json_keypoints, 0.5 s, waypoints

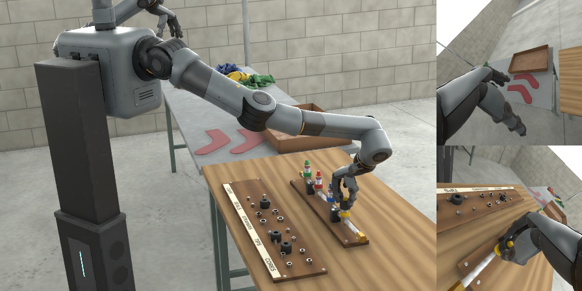R 357 -624 105, 1 0 -100, 34 94 0, 26, tips 17 25 124, 25 68 125, 6 69 125, -13 40 67. L 560 229 532, 0 0 -100, -100 0 0, 96, tips 17 13 122, 29 -106 123, 6 -107 125, -18 -107 121. Base. Camera -1036 -1279 841, 73 59 -34, 61 -79 -7
{"right": {"points": [355.9, -623.7, 224.8, 348.7, -645.9, 104.9, 364.3, -602.5, 104.8], "thumb": [16.7, 25.4, 123.7], "index": [25.4, 67.5, 124.9], "middle": [5.6, 68.6, 124.9], "ring": [-13.1, 40.3, 66.6]}, "left": {"points": [559.5, 229.5, 651.6, 501.5, 229.4, 531.5, 617.5, 229.5, 531.6], "thumb": [17.0, 12.7, 122.0], "index": [29.1, -106.0, 123.5], "middle": [5.6, -106.9, 124.6], "ring": [-18.0, -107.0, 121.0]}, "base": [0.0, 0.0, 0.000]}

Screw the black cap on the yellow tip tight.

{"right": {"points": [358.6, -623.5, 224.2, 351.3, -635.3, 104.3, 365.9, -612.7, 104.1], "thumb": [19.7, 53.1, 114.7], "index": [24.4, 53.4, 120.8], "middle": [5.6, 52.8, 119.4], "ring": [-13.2, 40.4, 61.5]}, "left": {"points": [560.0, 230.0, 650.6, 502.0, 230.0, 530.6, 618.0, 230.0, 530.5]}, "base": [-0.1, 0.0, -0.001]}
